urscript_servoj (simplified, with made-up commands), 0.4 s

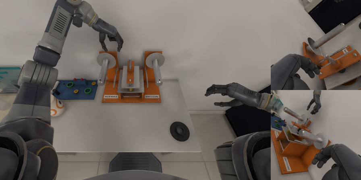R joints 97 38 -42 103 101 -104 -54, 348 -362 263, 31 35 -88, 59 66 47, 49, tips 15 15 125, 24 79 126, 6 79 125, -10 40 66, -21 39 59. L joints 23 86 -47 53 89 -98 -52, 593 120 362, 4 0 -100, -14 99 -1, 50, tips 15 -14 125, 24 -79 126, 6 -79 125, -10 -41 66, -22 -39 59. Torso joints 579. Base. Head 0 54. Camera 106 -1 671, 58 0 -81, 0 -100 0
right: servoj([1.6852, 0.6620, -0.7310, 1.7917, 1.7583, -1.8173, -0.9474])
right: rq_move(126)
right: set_thumb([0.015, 0.015, 0.125])
right: set_index([0.024, 0.079, 0.126])
right: set_middle([0.006, 0.079, 0.125])
right: set_ring([-0.010, 0.040, 0.066])
right: set_little([-0.021, 0.039, 0.059])
left: servoj([0.3928, 1.5084, -0.8133, 0.9270, 1.5580, -1.7077, -0.9063])
left: rq_move(123)
left: set_thumb([0.015, -0.014, 0.125])
left: set_index([0.024, -0.079, 0.126])
left: set_middle([0.006, -0.079, 0.125])
left: set_ring([-0.010, -0.041, 0.066])
left: set_little([-0.022, -0.039, 0.059])
set_torso([0.579])
set_base([0.000, 0.000, 0.0000])
set_head([-0.0001, 0.9487])

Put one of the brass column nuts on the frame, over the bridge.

right: servoj([1.6865, 0.6577, -0.7331, 1.7910, 1.7543, -1.8175, -0.9523])
right: rq_move(125)
right: set_thumb([0.015, 0.014, 0.125])
right: set_index([0.024, 0.078, 0.126])
right: set_middle([0.006, 0.079, 0.126])
left: servoj([0.5803, 1.5102, -0.7655, 0.9595, 1.5438, -1.7714, -0.9352])
left: rq_move(122)
set_torso([0.581])
set_base([0.000, 0.000, -0.0001])
